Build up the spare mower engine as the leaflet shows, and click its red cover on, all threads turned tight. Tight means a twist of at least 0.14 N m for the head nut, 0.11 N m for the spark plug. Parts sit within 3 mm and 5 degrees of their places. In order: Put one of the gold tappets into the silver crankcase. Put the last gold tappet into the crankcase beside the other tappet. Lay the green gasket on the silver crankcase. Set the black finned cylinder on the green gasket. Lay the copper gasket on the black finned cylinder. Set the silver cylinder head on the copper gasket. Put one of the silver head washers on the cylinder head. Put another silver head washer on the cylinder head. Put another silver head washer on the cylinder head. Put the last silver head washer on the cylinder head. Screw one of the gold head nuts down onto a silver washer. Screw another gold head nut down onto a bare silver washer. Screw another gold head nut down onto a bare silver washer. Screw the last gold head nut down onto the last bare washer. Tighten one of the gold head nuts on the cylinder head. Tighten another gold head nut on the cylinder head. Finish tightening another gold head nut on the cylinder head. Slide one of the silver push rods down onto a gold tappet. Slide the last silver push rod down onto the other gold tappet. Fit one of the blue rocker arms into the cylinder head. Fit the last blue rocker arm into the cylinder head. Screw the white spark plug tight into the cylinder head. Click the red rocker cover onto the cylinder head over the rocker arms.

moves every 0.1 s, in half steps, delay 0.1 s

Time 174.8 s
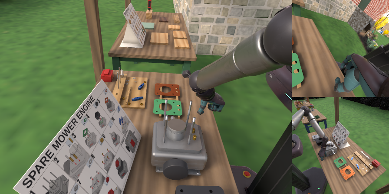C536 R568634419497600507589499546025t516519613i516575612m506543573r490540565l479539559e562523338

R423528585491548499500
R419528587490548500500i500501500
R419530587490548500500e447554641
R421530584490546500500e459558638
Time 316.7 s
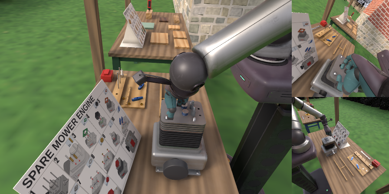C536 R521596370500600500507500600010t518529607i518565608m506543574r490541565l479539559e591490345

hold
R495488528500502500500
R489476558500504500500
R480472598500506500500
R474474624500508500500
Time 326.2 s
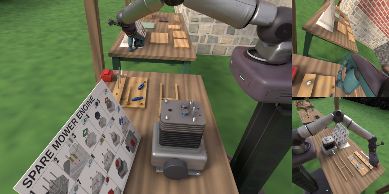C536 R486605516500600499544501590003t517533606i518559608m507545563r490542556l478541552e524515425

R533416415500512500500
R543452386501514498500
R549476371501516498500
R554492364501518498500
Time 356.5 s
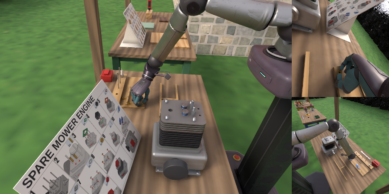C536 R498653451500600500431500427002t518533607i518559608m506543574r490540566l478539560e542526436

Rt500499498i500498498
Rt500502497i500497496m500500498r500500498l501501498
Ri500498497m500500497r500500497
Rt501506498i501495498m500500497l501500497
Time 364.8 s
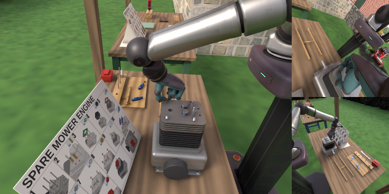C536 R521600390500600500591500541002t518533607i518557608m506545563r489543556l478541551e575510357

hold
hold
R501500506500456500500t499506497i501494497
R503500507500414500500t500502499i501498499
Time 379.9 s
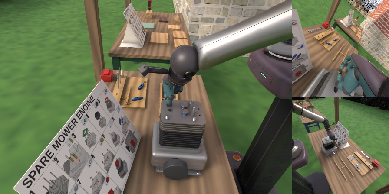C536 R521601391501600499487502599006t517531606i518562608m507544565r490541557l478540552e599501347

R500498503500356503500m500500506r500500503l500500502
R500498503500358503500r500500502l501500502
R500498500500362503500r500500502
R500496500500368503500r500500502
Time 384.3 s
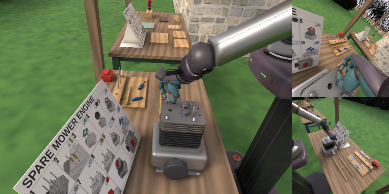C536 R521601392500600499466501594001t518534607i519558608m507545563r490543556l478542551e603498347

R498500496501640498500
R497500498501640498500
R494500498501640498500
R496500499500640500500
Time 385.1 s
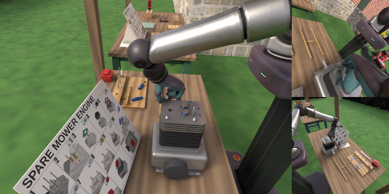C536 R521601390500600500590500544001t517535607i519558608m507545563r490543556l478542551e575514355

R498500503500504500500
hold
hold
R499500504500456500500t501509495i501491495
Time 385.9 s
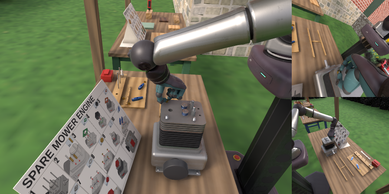C536 R521601390500600499575501566001t517535606i518558608m507545563r490543556l478542551e581513351

R498498506503356500500
R499496504502354501500t500499500
R499496504502354501500i500501500m500499503r500498502l500499502
R500498503502354501500m500500506r500499504l500499503
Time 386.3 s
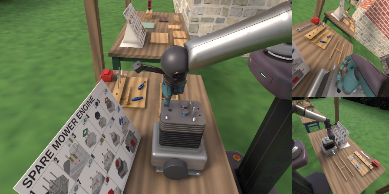C536 R521601391500600499507501600006t517531607i518561608m507545563r490543556l478542551e596505346

R500498503502354501500m500500506r500498507l501498506
R499498504502356504500m499500506
R499498504500356503500m499499505r500500504l500500503
R499498502500362503500r500500502l500500502
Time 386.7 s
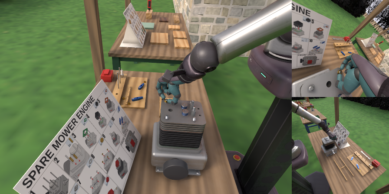C536 R521601392502600499442502582006t517532607i518562608m507544569r490541561l478540555e603490353

R498496499500370503500m500500502r500500502l500500502
R496494495498376503500m500500501
R497492493497382505500m500500501r500500502e413442683
R496490495495386504500r500499501e424460681
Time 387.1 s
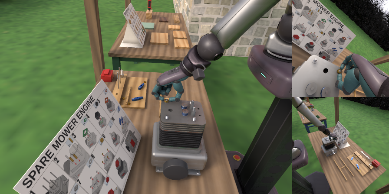C536 R521602393502600501401502514006t517532606i518562608m506543573r490541565l478540559e590474376

R497490493495390504500r500499501
R498492496496394502500
R497494498498396503500e455506613
R498494499498390503500e457518561
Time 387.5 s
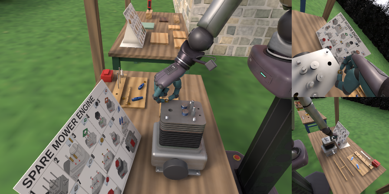C536 R520602391501600501411501455006t517532606i518562608m506543574r490540566l478540559e579469403

R501496498499384502500
R504500501500374497500l501499501
R506502502501370496500
R505502506501396496500
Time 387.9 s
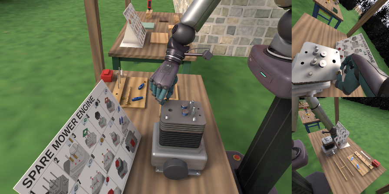C536 R519601390498600500453499412007t518531607i518562608m506543574r490540566l478539559e572472411

R505500506501436498500t500501499
hold
R504498505500490500500
hold
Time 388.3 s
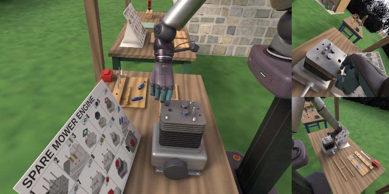C536 R520601391500600500496500400006t517532606i518562608m506543574r490540566l479539560e567477410

hold
hold
Rt500505500i500494499
hold
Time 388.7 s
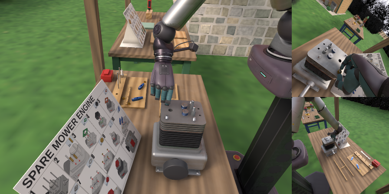C536 R520601391500600501498500400006t517532606i518562608m506543574r490540566l479539560e567478410

Ri500497500
Rt500500501i500501499
Rt501500499i501496498l500500499
Rt501503497i502493496m500500497r500500497l500500498
R502500501500508500500t500501498i501495498l500500497
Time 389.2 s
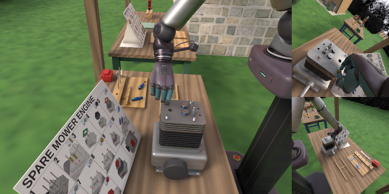C536 R520601391500600500498500400001t517536607i518561608m506543574r490540566l479539560e567478410

R503498502500530500500t500502499i501494498m500500497r500500497
R503498502500552500500t500503499m500500497r500500497l501501498
R502498504500568500500t500505498i500494497l501501498
R502500504500578500500t501506497i501493497m500500497r500501498l500501498
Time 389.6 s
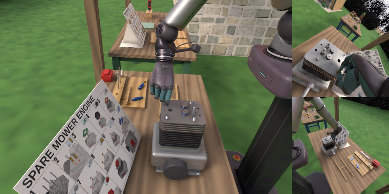C536 R520601391500600500486501401001t518534606i519559608m506543570r490540562l479539557e568476410

R502500504499590502500t501507497r500501498l500500498
R502498504499600502500t501508496i502492496m500501498r500501498l500501498
R505500503500604500500t500509496i501492496m500501498r500501498
R508500503501604498500e543482432
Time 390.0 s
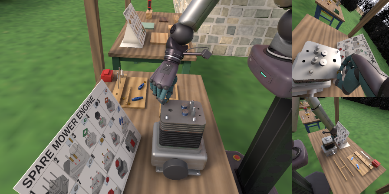C536 R519601391499600500442500418002t519534606i519558608m506543567r491541560l479540554e573472411

R508500503501604498500t500510495i501491495m500501497r499501498l500501498e549492392
R508500503501604498500e556504361
R506500502500608500500
R506502502502612501500r500501498
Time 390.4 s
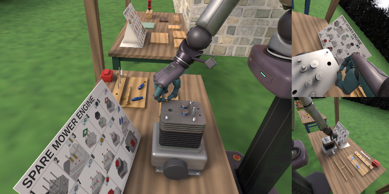C536 R520601392501600500407501463002t518534606i518558608m506545564r490542558l479541552e580469398

R506502502502616501500
R506502499502620501500
R505500496500628503500
R503500495500634503500e588624337
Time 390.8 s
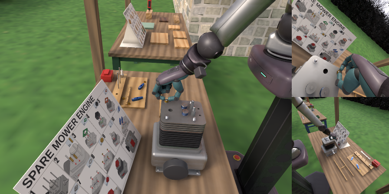C536 R520601392502600500403502526002t519534606i518558607m506545563r490543556l478541551e593476372

R503500495500638503500
R502500494500638503500
R500500493503638502500
R499500494503640500500
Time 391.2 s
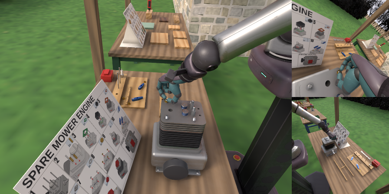C536 R521601392501600499447502585002t519534606i518557608m506545563r490543556l478541551e604494349

R496500495503640500500
R496500495501640498500
R495500497502640501500
R494500498500640500500
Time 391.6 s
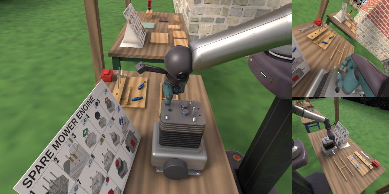C536 R522601391500600499521501598002t518534606i518558608m506545563r490543556l478541551e595508345

R494500498500640500500
R494500501501626498500
R494500501501588498500
hold
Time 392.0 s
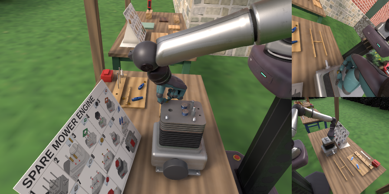C536 R521601390499600500583501556002t518535606i518558608m506545563r490543556l478541551e578514352

R497500505500518500500
hold
hold
R498500506500456503500i502492496m500500499l500500499e529504476
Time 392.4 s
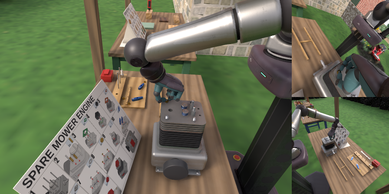C536 R521601390500600500593500537001t518535606i518558608m506545563r490543556l478541551e574515355

R498500506500412503500t500504498i501496498l500500499
R500500507502376501500t500499500i500501500m500500501l500500501
R498500506502362501500t500497500i499502500m500500501l500500501
R499500504502358501500t500496501i499503500
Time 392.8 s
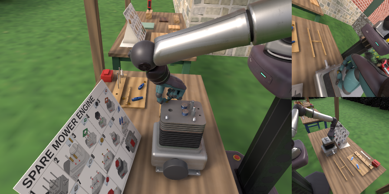C536 R521601390499600499575501566001t518535606i519559608m506545563r490543556l478542551e581514351

R501498506502356501500t500497500e610454465
R502498504502356501500t500499500
R501496506504356501500i500501500m500499503r500499502l501499502
R499496504503356502500m500499506r500499504l501499504
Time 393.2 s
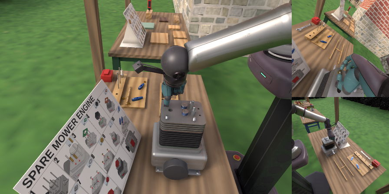C536 R521602391500600498507502600006t518531606i518562608m506545564r490543556l478542552e597506345

R499496504503356502500m500500506r500497505l500500504
R499498502502356501500m500500506r500499506l500500503
R499498502502358501500m500500502r500500504l500500503
R499498502500364503500m500500502r500501503
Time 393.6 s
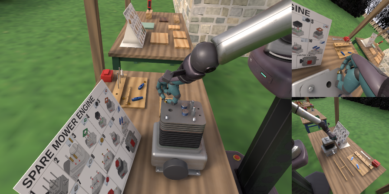C536 R521602392501600500435501576006t518532606i518562608m506544570r490540561l478541556e603492351

R498496499498374503500m500500502r500500502
R498494496498380503500l500499501e406418683
R496492495498384503500m500500502r500499501
R496492495498388503500r500500501
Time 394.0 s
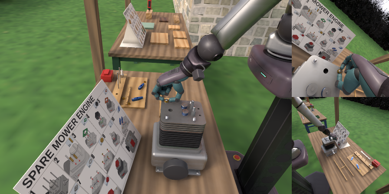C536 R521602393502600501401502515006t518532606i518562608m506544573r490540565l478540558e590474376

R496492495495394504500l501500501e436476675
R498492496496400502500l501500501e448492657
R497492498496402502500e458504629
R497494498496400502500l500499501e462514578
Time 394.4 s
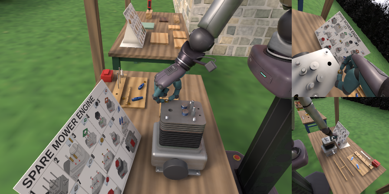C536 R520602392501600501409501458006t518532606i518562608m506544574r490540566l479540559e579469403

R497496500497394500500
R502498501498386499500
R505500503501376498500
R504500505501384498500
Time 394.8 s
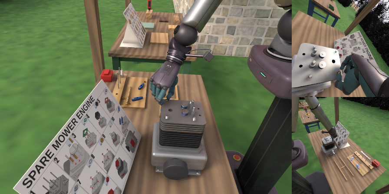C536 R519601391499600500446499416007t518531607i518562608m506544574r490540566l478539560e573472413

R505502506502418497500
hold
hold
hold
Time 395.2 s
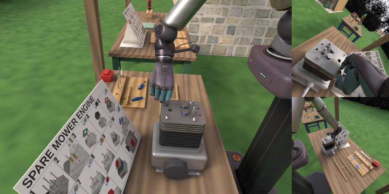C536 R519601391500600501494501400006t518531606i518562608m506544574r490540566l478539560e567477412

hold
Rt500504500i501496499
Rt500505500i501494499
hold
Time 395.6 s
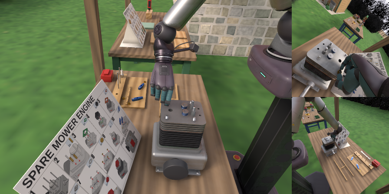C536 R520601391500600501496501400004t518533606i518561608m506544574r490540566l478539560e567477412

Ri499500500
Rt500500498i500497498l500500499
Rt500501498i500496498m500500498r500500498l501501498
Rt500502499i501495498m500500497r500500497l501500497
R500498503499518502500t500503499i501495498m500500497l501500497
R502498504499542502500t500504499i501494498m500500497r500500497
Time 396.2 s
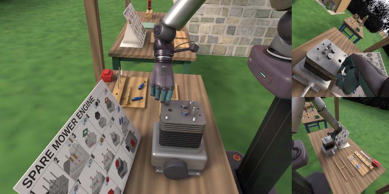C536 R520601391500600501496501400002t518534606i518559608m506544572r490540564l479539558e567477412

R502498504500562500500t500505498i501494497m500500497r500500497l500501498
R502498504500572500500i501493497m500500497l500501498
R502498504500580500500t500507497i501492496m500500497r500501498l500501498
R502498504499588502500t501507497m500500497r500501498l500501498
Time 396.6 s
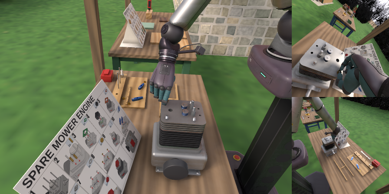C536 R520601391500600501474501403001t518535606i518559608m506544569r490540561l479540556e570474413

R503500502500594500500t501509496i502492496r500501498l500501498
R505500503500596500500i502491495m500501498r499501498l500501498e534480458
R508500503500598497500t500511495i502491495m500501498r499501498l500501498e537486416
R508500503500598500500e543494383
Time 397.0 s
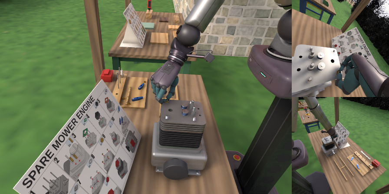C536 R519601391500600500427500431001t518534607i519558608m506544565r490541558l478541553e575470412

R507500500500602500500e554506357
R506502502502606501500m500500499r500501498l500500499
R506502502502612501500
R506502499502616501500
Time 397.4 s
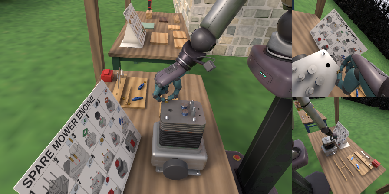C536 R520601392501600500402501480002t518535607i519558608m506545564r490542557l478542551e583470392

R506502499502620501500
R504502498502626501500e603614311
R503500495500632503500
R502500494502638504500e560640366
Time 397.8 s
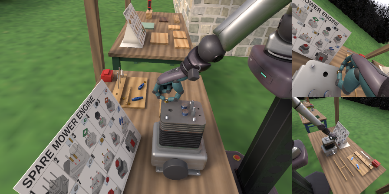C536 R521601392502600500410502545001t518535606i519558608m506545563r490543556l478542551e597480363

R500500493502640504500
R499500494503640502500
R498500496502640501500
R496502495502640501500
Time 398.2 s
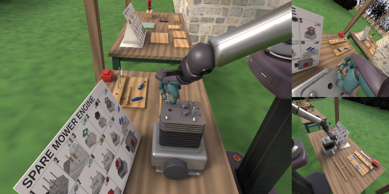C536 R521601392500600499466501594001t518535607i519558608m506545563r490543556l478542551e604500346

R495502497501640498500
R495502497501638498500
R494502498501638498500e387550543
R494502501501638498500
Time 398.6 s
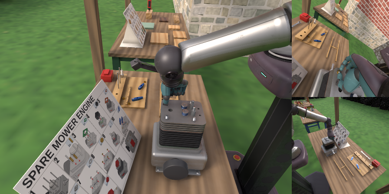C536 R522601391500600499542501591001t518535606i519558608m506545563r490543556l478542551e590512346

R494500501501624498500
R495500504501584498500
hold
R497500505502516501500
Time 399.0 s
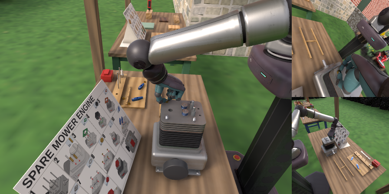C536 R521601390500600500590500544001t517535607i519559608m506545563r490543556l478542551e575516354

hold
hold
hold
R499502504500456503500t502508495i501491495
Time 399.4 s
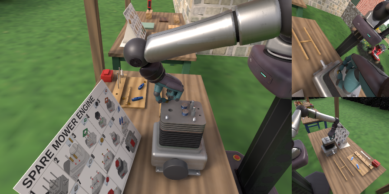C536 R521601390501600500593500537001t517535607i519559608m506545563r490543556l478542551e574516355

R499502504500414503500t501503498i500496498e558496460
R501502506500378503500t500499500i500501500
R498500506502366501500t499497500i500503500
R500500507502360501500t499496501
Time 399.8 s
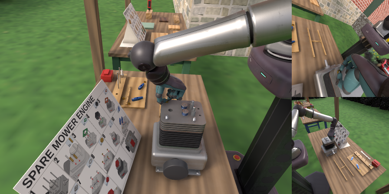C536 R521602390500600499575501566001t518535606i518559608m506545563r490543556l478542551e581515350

R500498507503358500500i500502500e610460462
R501496506502358501500t500499500
R499496504503358502500i500501500m500499504r500499502l500499501
R499496504503358502500m500500506r500498506l501498505
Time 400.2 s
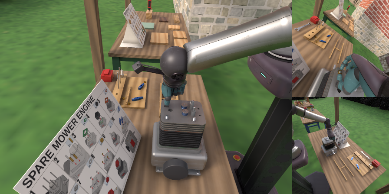C536 R521602391500600498519502598006t517531607i518562608m506545563r490543556l478542551e597508344

R498496503503356502500m500500506r500499505l501499504
R498496503503356502500t501500500m500500506r500499503l501498504
R498496503500364503500m500499505r500500502l500499504
R499496502500400503500m500499504r500500502l500499504
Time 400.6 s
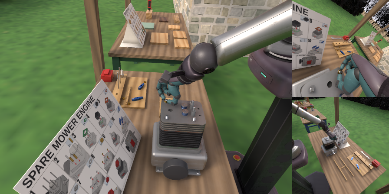C536 R521602392502600499437502578006t517532606i518562608m506544570r490541561l478540555e604493350

R498494499499442504500r500500502
Rr500500502
Rr500500502l501500501
Rr500500502
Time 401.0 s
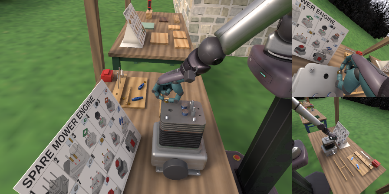C536 R520602392501600500411501546006t518532606i518562608m506543574r490541563l478539559e598481362

hold
Rt500505500i500495500r500499501
hold
Ri500495500
